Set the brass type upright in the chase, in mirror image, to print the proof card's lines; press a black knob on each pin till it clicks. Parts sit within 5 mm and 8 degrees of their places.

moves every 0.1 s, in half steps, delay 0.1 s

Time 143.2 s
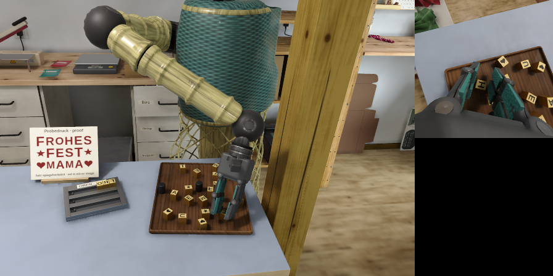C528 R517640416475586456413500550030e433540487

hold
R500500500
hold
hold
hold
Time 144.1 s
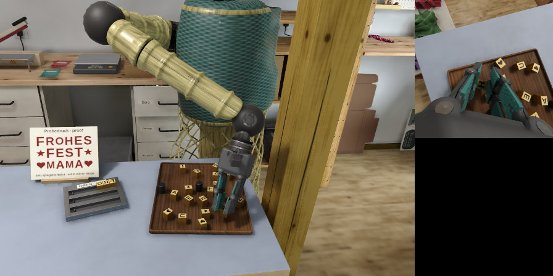C528 R517634417475586456414500550021e431536488

R433460519500514500500e448470523
R398468527500520500500e426466535
R378478534502522501500e412474542
R370484537502524501500e410480546
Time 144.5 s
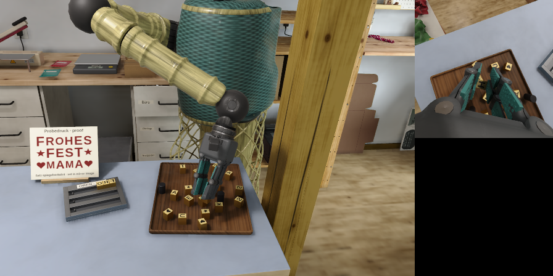C528 R497627422470586460421501561021e417529495

R368490536502526501500e408484549
R368494536502526501500e414484552
R368498538502526501500e417486555
R368498536502526501500e418490558
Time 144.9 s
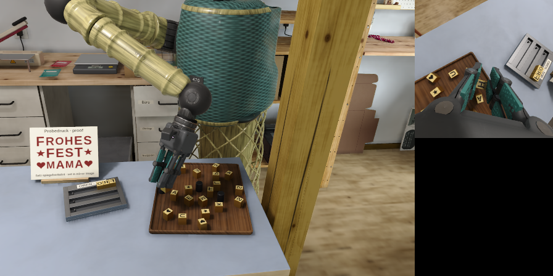C528 R469625430463587467434500575021e397526507

R368502536500526500500e421494561
R368504536499526502500e422496564
R368506538501524503500e425500566
R373508536502524501500e432500564
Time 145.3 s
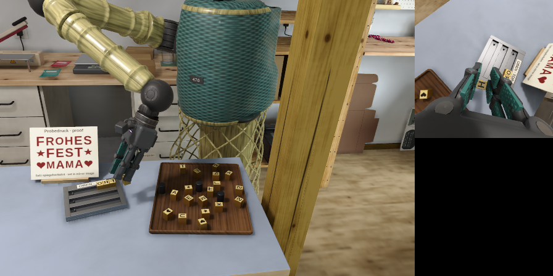C528 R440626438457587474448500586021e380525521

R388514532502522501500e443508556
R413518525502518501500e455512543
R450522515500512500500
R482520505
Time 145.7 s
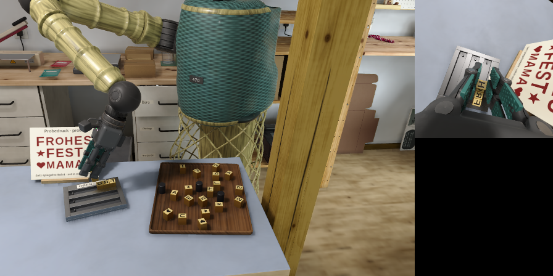C528 R421630444455587480460500592021e369528530

R497514501
hold
hold
hold
